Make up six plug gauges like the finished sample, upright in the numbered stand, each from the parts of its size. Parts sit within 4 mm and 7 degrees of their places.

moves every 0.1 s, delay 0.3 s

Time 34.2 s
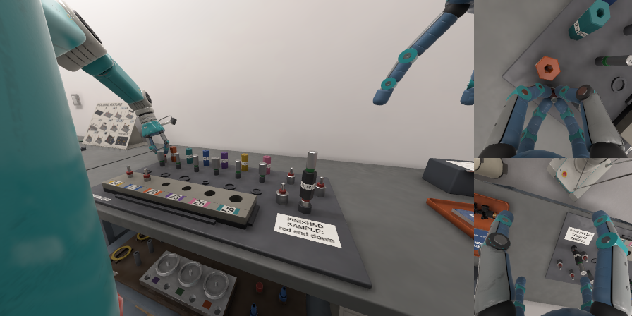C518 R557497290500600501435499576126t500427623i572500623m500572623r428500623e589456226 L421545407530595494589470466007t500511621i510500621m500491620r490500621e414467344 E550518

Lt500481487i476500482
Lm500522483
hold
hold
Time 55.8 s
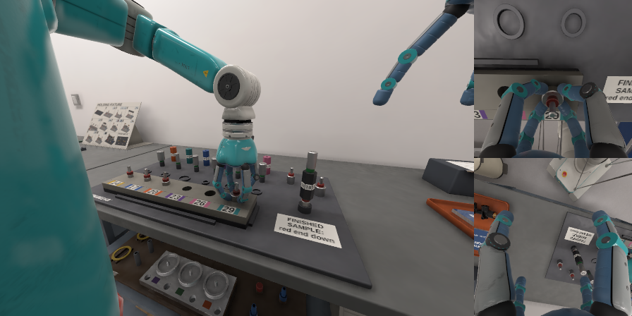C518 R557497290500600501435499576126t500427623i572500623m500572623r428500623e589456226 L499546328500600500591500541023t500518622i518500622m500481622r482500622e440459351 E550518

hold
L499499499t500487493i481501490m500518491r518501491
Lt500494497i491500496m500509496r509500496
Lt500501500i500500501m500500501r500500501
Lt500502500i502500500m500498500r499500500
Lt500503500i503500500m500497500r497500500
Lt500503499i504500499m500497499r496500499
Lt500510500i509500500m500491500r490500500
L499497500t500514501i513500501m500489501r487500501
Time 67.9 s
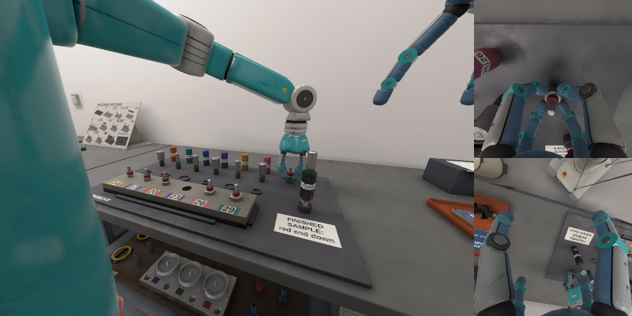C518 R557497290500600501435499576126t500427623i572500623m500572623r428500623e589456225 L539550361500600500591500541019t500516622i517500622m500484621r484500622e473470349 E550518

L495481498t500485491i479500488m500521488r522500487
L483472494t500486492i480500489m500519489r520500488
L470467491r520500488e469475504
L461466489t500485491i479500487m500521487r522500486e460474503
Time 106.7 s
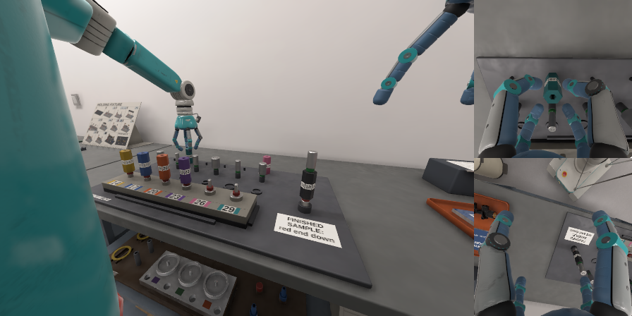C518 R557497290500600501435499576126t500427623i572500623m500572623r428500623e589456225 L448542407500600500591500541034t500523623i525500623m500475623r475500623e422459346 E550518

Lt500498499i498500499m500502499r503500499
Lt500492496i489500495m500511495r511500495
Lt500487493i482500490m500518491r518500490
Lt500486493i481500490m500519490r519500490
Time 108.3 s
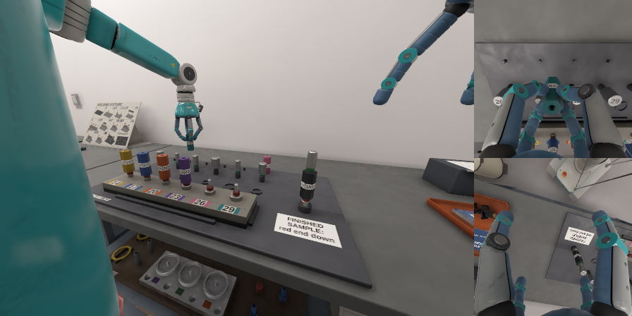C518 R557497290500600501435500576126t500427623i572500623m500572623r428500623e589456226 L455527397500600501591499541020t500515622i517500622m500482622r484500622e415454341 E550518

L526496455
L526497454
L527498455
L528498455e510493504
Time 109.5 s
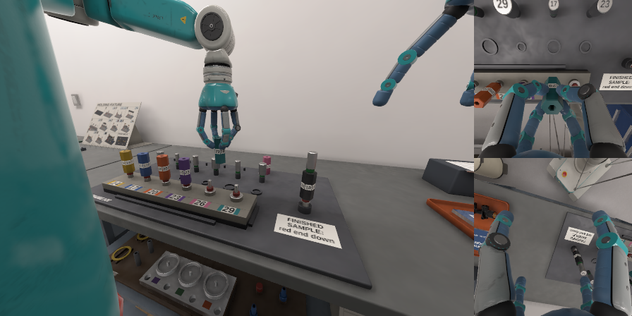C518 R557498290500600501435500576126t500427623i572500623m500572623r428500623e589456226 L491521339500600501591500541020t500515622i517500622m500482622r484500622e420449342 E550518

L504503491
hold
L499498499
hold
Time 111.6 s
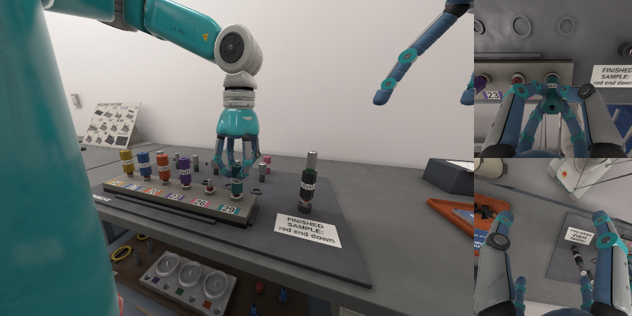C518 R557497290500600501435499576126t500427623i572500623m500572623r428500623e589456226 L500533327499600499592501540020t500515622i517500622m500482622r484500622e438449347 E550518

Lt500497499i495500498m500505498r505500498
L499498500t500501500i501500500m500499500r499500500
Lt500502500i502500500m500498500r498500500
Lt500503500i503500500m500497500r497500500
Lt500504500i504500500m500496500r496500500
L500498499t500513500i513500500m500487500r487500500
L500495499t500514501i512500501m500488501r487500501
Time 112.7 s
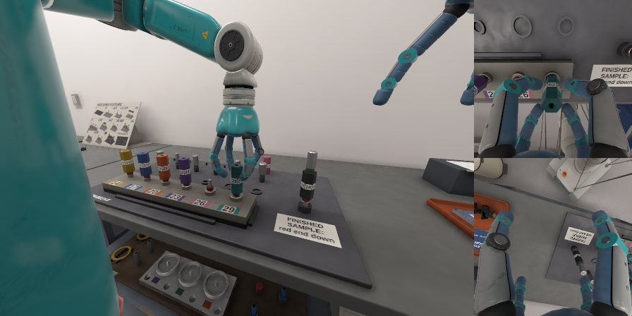C518 R557497290500600501435499576126t500427623i572500623m500572623r428500623e589456226 L499532327499600499592502540047t500530623i529500623m500470623r471500623e438448347 E550518

L517488535i501500500
L521500543500499500500
L522508545500499499500
L522511546
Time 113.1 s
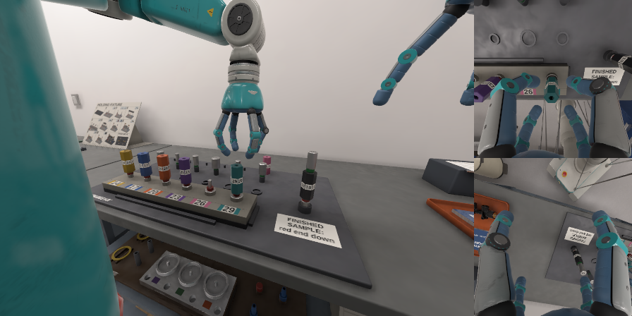C518 R557497290500600501435499576126t500427623i572500623m500572623r428500623e589456226 L503521335499600499592501540052t500533623i532500623m500467623r467500623e436445345 E550518

L521513545501500499500e525509505
L521513545e528509504
L522513546501499499500
L521513544
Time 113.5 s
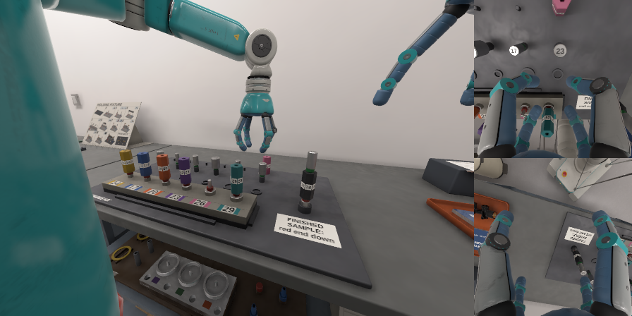C518 R557498290500600501435499576126t500427623i572500623m500572623r428500623e589456226 L512526355499600499591501541052t500533623i533500623m500467623r467500623e444448348 E550518

L517513536
L512513527501500499500
L506508514
hold
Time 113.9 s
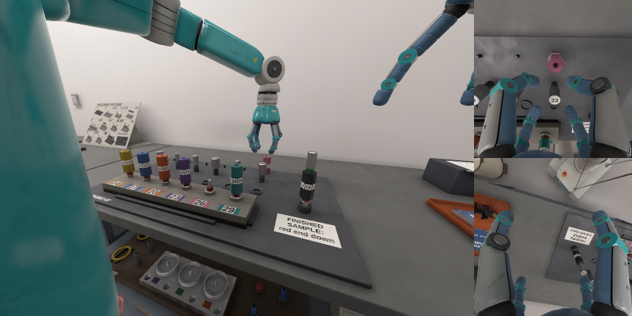C518 R557498290500600501435499576126t500427623i572500623m500572623r428500623e589456225 L521532374499600499591501542052t500533623i533500623m500467623r467500623e457454349 E550518

L500498500
hold
L499500500t500496500i496500500m500504500r504500500
L500509500t500488500i488500500m500512500r512500500
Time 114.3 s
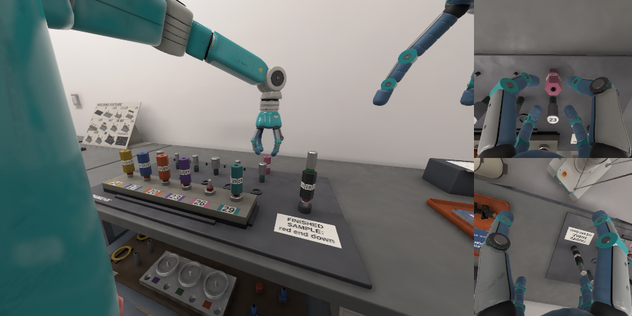C518 R557498290500600501435499576126t500427623i572500623m500572623r428500623e589456225 L524535380500600500591501542052t500533623i533500623m500467623r467500623e463459350 E550518

L500518500501500499500i488500500m500512500r512500500
L500519500t500488500i488500500m500512500r512500500
L499514500t500497499i495500498m500505498r505500498
L499507500t500490496i484500493m500516493r516500493
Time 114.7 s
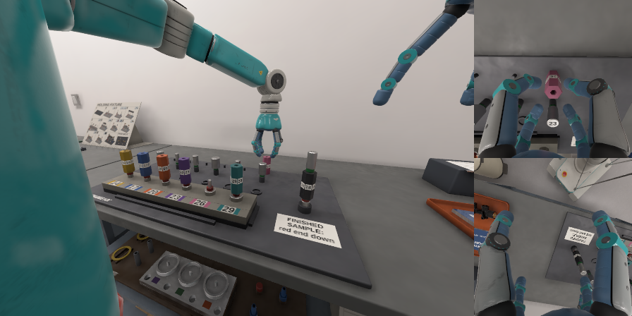C518 R557498290500600501435499576126t500427623i572500623m500572623r428500623e589456226 L524540380500600500591500542036t500524623i525500623m500475623r475500623e463461350 E550518

Lt500499499i497500499m500503499r503500499
Lt500492497i489500496m500511496r512500496
Lt500487494i482500491m500519490r520500490
Lt500484491i478500487m500523486r524500486
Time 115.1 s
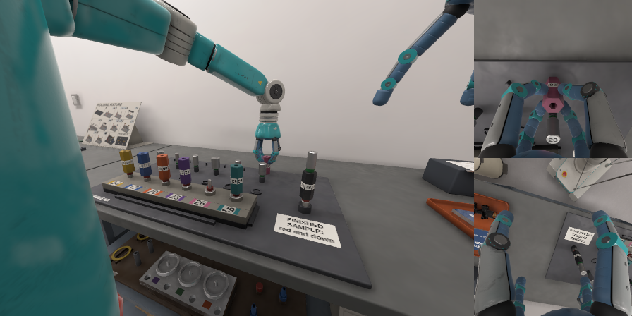C518 R557498290500600501435499576126t500427623i572500623m500572623r428500623e589456226 L524544380500600500591499542022t500518622i517500621m500483621r482500621e464463351 E550518

Li478500487
Lt500485492
Li478500487m500523487r524500486
L500492499t500484491i477500486m500524486r524500485
L500485499r525500485
L498478498t500483491m500524485
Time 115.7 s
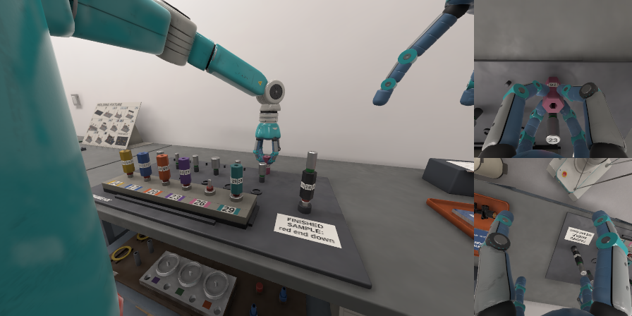C518 R557498290500600501435499576126t500427623i572500623m500572623r428500623e589456226 L524544380500600501591499542019t500516621i516500621m500484621r483500622e464463351 E550518

L496474496t500482490i475500484m500526483r526500483
L491467490t500481489i473500482m500528481r528500481
L484462482
L475466473500501501500i474500483m500527482e468475495
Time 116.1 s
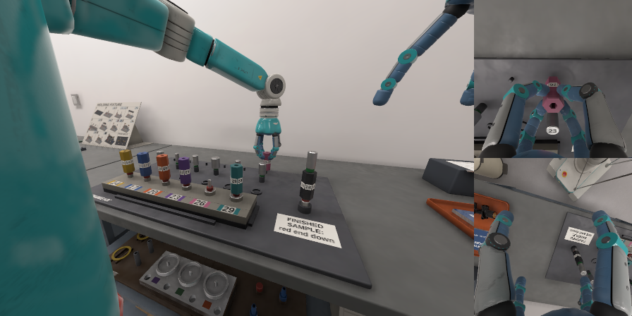C518 R557498290500600501435499576126t500427623i572500623m500572623r428500623e589456225 L524538380501600501591499542019t500516622i516500621m500484621r483500622e461459350 E550518

L469476465e463479494
L465486461499500501500t500482490i475500484m500526483r527500482e459486494
L463493460e458492493
L462496459e459496492
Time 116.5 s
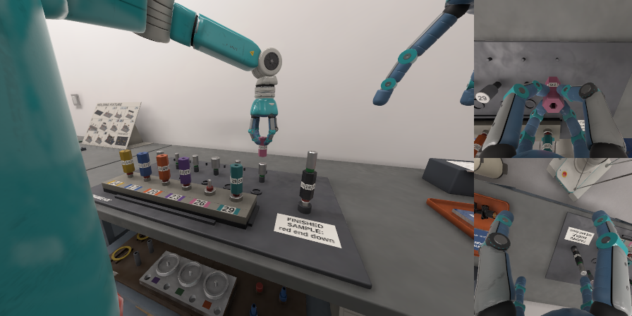C518 R557497290500600501435499576126t500427623i572500623m500572623r428500623e589456225 L518525373500600501591499541019t500516622i515500621m500484621r483500622e452451349 E550518

L463496458e460499491
L463495458e462501489
L463497459t500483490i476500485m500525484r526500483e464503488
L468501464499500501500
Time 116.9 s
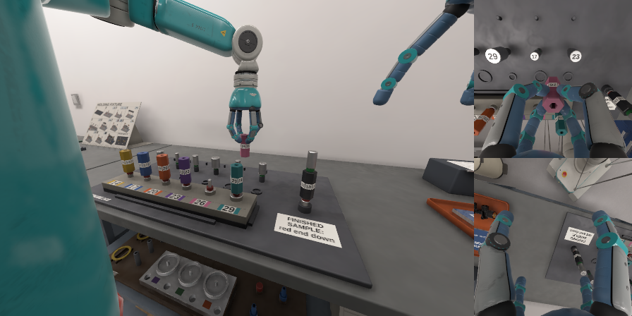C518 R557497290500600500435500576126t500427623i572500623m500572623r428500623e589456226 L502521355500600501591500541019t500516622i516500621m500484621r483500622e434447346 E550518

L475506471
L485506482
L494502494
hold
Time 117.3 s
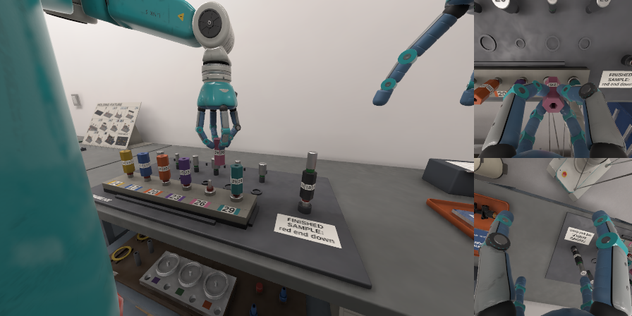C518 R557498290500600501435499576126t500427623i572500623m500572623r428500623e589456226 L488521338500600500591499541019t500516622i516500621m500484621r483500622e418448341 E550518

hold
L499504499
L499510499
L500510499
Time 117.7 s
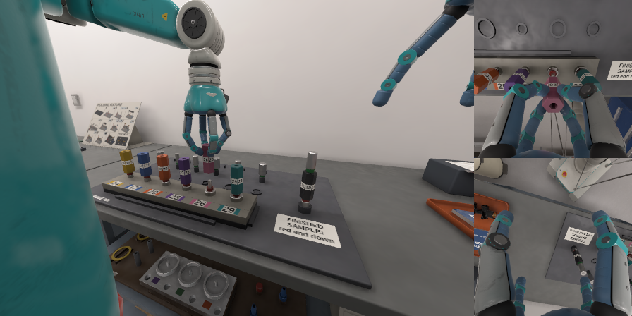C518 R557498290500600501435499576126t500427623i572500623m500572623r428500623e589456226 L484523334500600500591500541019t500516622i516500621m500484621r483500622e415450340 E550518

L500506500
L499503500
L499502500
L500502499
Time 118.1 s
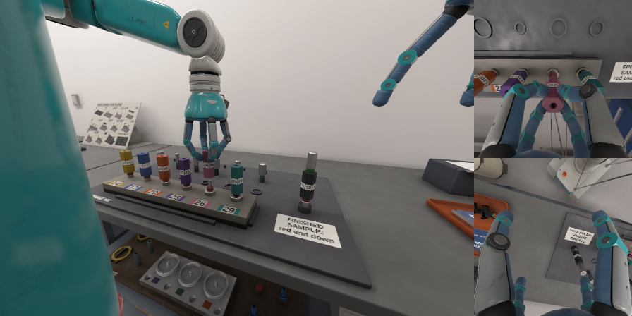C518 R557498290500600501435499576126t500427623i572500623m500572623r428500623e589456226 L484527333500600500591500541019t500516622i516500621m500484621r483500622e416450341 E550518

L500503499
L499505499
L499507500
L500508500
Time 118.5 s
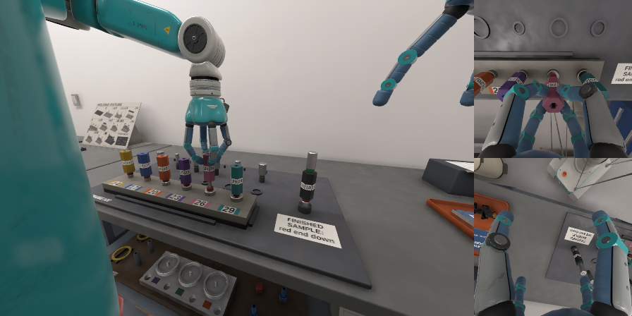C518 R557498290500600501435499576126t500427623i572500623m500572623r428500623e589456226 L484528333500600500591500541019t500516622i516500621m500484621r483500622e417450341 E550518

L500508500
L499504499
hold
L499500500
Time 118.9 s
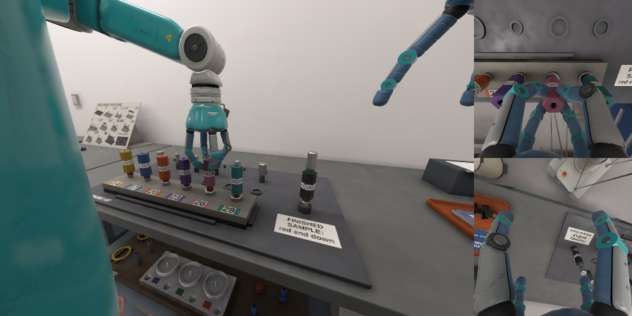C518 R557498290500600501435499576126t500427623i572500623m500572623r428500623e589456226 L484532333500600500591500541019t500516622i516500621m500484621r483500622e418451342 E550518

hold
Lt500487493i481500489m499520488r521500488
Lt500495498i493500497m500507497r508500497
Lt500501500i501500500m500499500r499500500
Lt500502500i502500500m500498500r498500500
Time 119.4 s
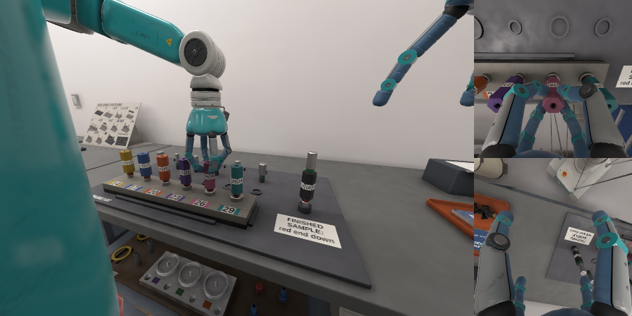C518 R557498290500600501435499576126t500427623i572500623m500572623r428500623e589456226 L484533333500600500591500541019t500516622i516500621m500484621r483500622e418451342 E550518

Lt500503500i503500500m500497500r497500500
L500499500t500504500i504500500m500497500r496500500
Lt500510501i510500501m500490501r491500501
L500497499m500491501
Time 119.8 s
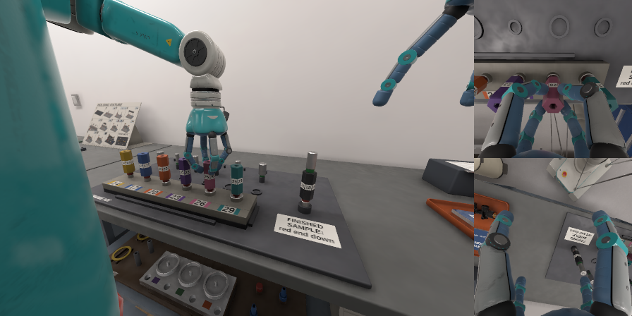C518 R557498290500600501435499576126t500427623i572500623m500572623r428500623e589456226 L484533333500600500591500541024t500518622i518500622m500481622r481500622e418451342 E550518

L499494499
L499484500i504500500
L500474501i502500500r498500500
L502469505
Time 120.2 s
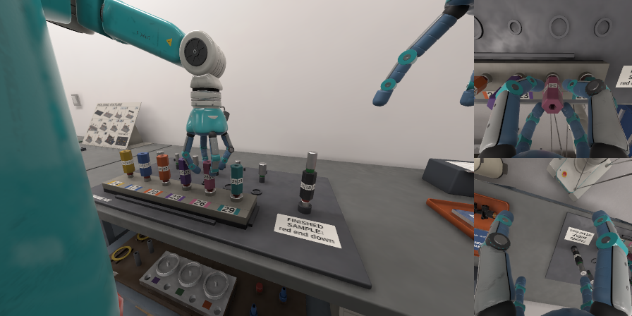C518 R557498290500600501435499576126t500427623i572500623m500572623r428500623e589456226 L484532333500600500591500541042t500528623i527500623m500472623r473500623e418451342 E550518

L506470513i501500501
L512481529
L517495542500500500500e517494506
L519509546
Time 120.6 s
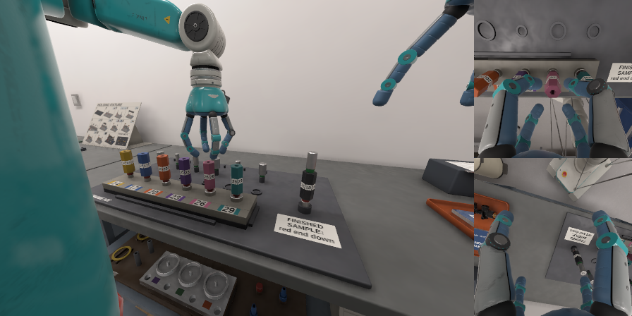C518 R557498290500600501435499576126t500427623i572500623m500572623r428500623e589456226 L484522335500600500591500541044t500529623i529500623m500471623r471500623e415450340 E550518

L519517545501500499500
L517523543
L516524541
L513525532
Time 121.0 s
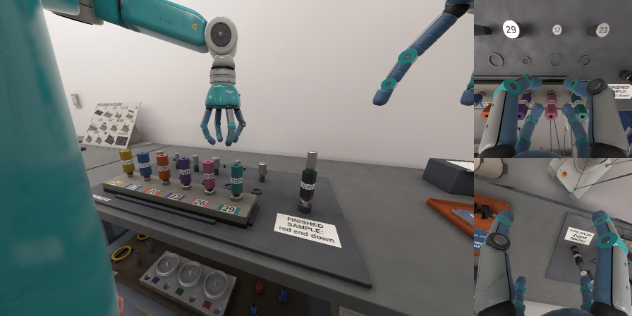C518 R557497290500600501435499576126t500427623i572500623m500572623r428500623e589456226 L493523356500600500591500541044t500529623i529500623m500471623r471500623e425448344 E550518

L509524520
L504514509
L500503502
hold
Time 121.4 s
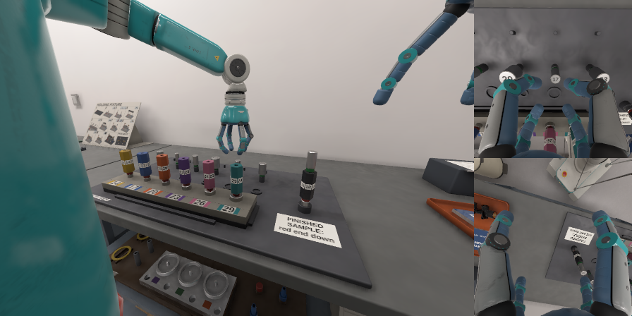C518 R557497290500600501435499576126t500427623i572500623m500572623r428500623e589456225 L498533369500600500591500541044t500529623i529500623m500471623r471500623e434451347 E550518

hold
hold
hold
L501509499t500492500i491500500m500508500r508500500
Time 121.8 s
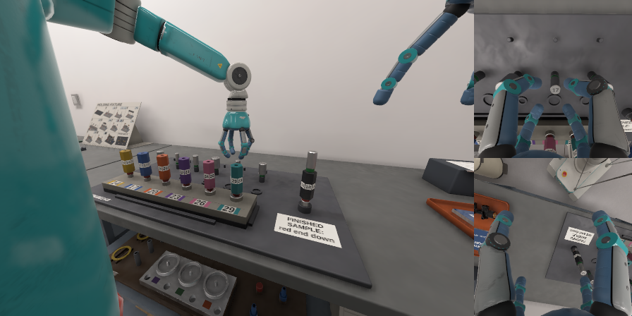C518 R557497290500600501435499576126t500427623i572500623m500572623r428500623e589456226 L498535371500600500591500541044t500529623i529500623m500471623r471500623e436453348 E550518

L502519498500499500500t500488500i487500500m500512500r512500500
L502520498t500488500i487500500m500512500r512500500
L501515499t500490500i491500499m500512500r512500500
L499507500t500494497i489500495m500509496r510500496
Lt500497500i496500500m500503500r503500500
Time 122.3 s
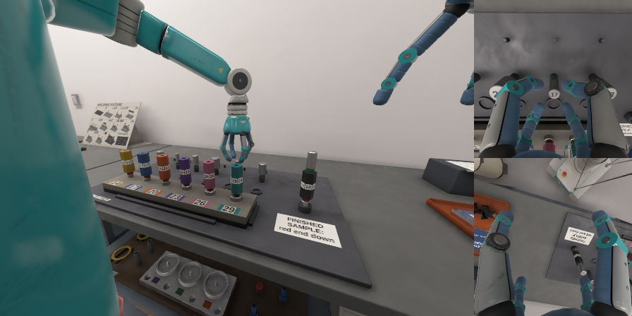C518 R557497290500600501435499576126t500427623i572500623m500572623r428500623e589456226 L499539370500600500591500542033t500523623i524500624m500476623r476500623e438455349 E550518

Lt500497499i495500498m500505498r505500498
L500498499t500490496i488500494m500514493r514500493
Lt500484490i478500486m500524485r524500485
hold
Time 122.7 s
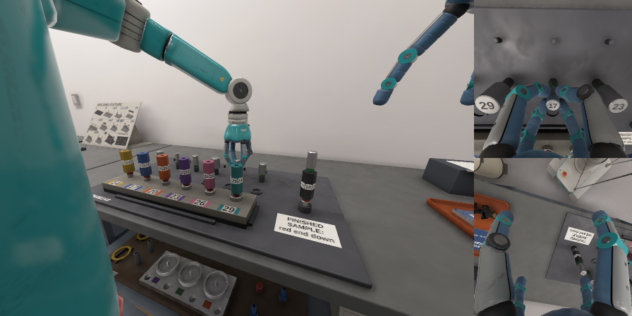C518 R557497290500600501435499576126t500427623i572500623m500572623r428500623e589456226 L499544370500600500591500542015t500514623i514500623m500485623r485500623e439457350 E550518

Lt500487492i481500489m500520488r520500488
Lt500488493i482500489m500519489r519500489
Lr518500489
Li483500490m500518489
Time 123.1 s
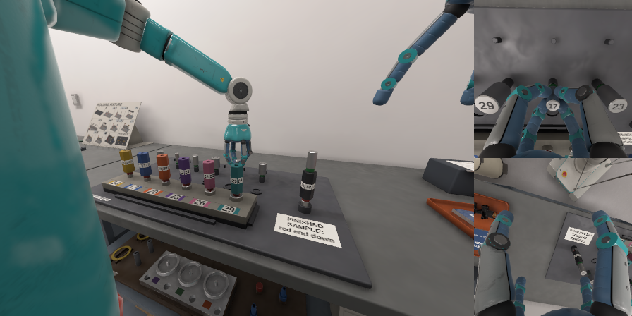C518 R557497290500600501435499576126t500427623i572500623m500572623r428500623e589456226 L499544370500600500591500542011t500512622i512500622m500487622r488500622e439457350 E550518

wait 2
L499490499
L499482499e497491497
L498477499
L493475497
L479475493t500486492i480500488m500521487r521500487
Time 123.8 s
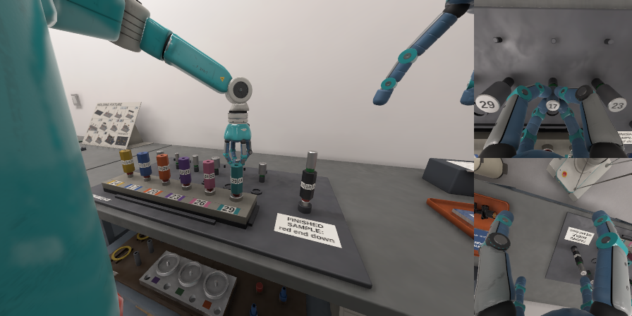C518 R557497290500600501435499576126t500427623i572500623m500572623r428500623e589456225 L499541370500600500591500542011t500512622i512500622m500487622r487500622e439455349 E550518

L463475489
L453476486
L449477485500501500500r520500487
L448478484
